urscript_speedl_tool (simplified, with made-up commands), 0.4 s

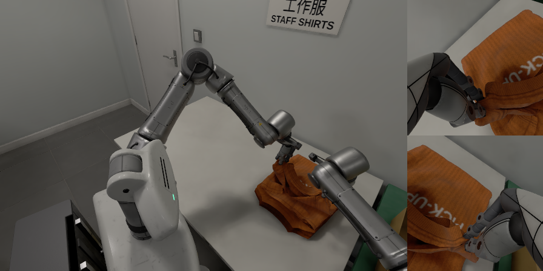R 438 630 429, -15 98 -10, 81 18 56, 0, tips 17 43 134, 26 54 136, 3 51 135, -12 50 131. L 326 623 589, -14 98 -10, -79 -17 -58, 0, tips 17 -41 135, 26 -56 136, 5 -55 137, -11 -52 132. Base. Camera 792, -1 63 78, 100 2 0

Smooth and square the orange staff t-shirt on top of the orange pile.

right: speedl(in_tool([-0.001, -0.005, 0.002, -0.01, 0.00, 0.00]), a=5)
right: rq_move(255)
right: set_thumb([0.000, 0.000, 0.000])
right: set_index([0.000, 0.000, 0.000])
right: set_middle([0.000, 0.000, 0.000])
right: set_ring([0.000, 0.000, 0.000])
left: speedl(in_tool([0.001, 0.004, 0.002, 0.01, 0.00, 0.00]), a=5)
left: rq_move(255)
left: set_thumb([0.000, 0.000, 0.000])
left: set_index([0.000, 0.000, 0.000])
left: set_middle([0.000, 0.000, 0.000])
left: set_ring([0.000, 0.000, 0.000])
set_base([0.000, 0.000, 0.000])
